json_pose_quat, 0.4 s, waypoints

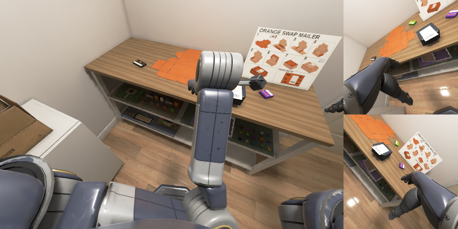R 353 -492 230, 0 0 -100, 100 0 0, 96, tips 15 -12 123, 21 106 124, 4 106 125, -13 107 122, -28 104 102. L 421 -73 204, 0 0 -100, -100 0 0, 96, tips 15 12 123, 21 -106 124, 4 -106 125, -13 -107 122, -28 -104 102. Base. Head 6 53. Camera 104 3 541, 60 6 -79, 10 -100 0
{"right": {"position": [0.353, -0.492, 0.230], "rotation": [0.001, -0.707, -0.707, 0.000], "gripper": 0.096, "thumb": [0.015, -0.012, 0.123], "index": [0.021, 0.106, 0.124], "middle": [0.004, 0.106, 0.125], "ring": [-0.013, 0.107, 0.122], "little": [-0.028, 0.104, 0.102]}, "left": {"position": [0.421, -0.073, 0.204], "rotation": [0.001, -0.707, 0.707, 0.002], "gripper": 0.096, "thumb": [0.015, 0.012, 0.123], "index": [0.021, -0.106, 0.124], "middle": [0.004, -0.106, 0.125], "ring": [-0.013, -0.107, 0.122], "little": [-0.028, -0.104, 0.102]}, "base": [0.000, 0.000, 0.000], "head": [0.097, 0.918]}

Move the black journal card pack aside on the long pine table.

{"right": {"position": [0.354, -0.492, 0.230]}, "left": {"position": [0.422, -0.073, 0.204], "rotation": [0.000, -0.707, 0.707, 0.001]}, "base": [0.080, 0.085, -0.077]}
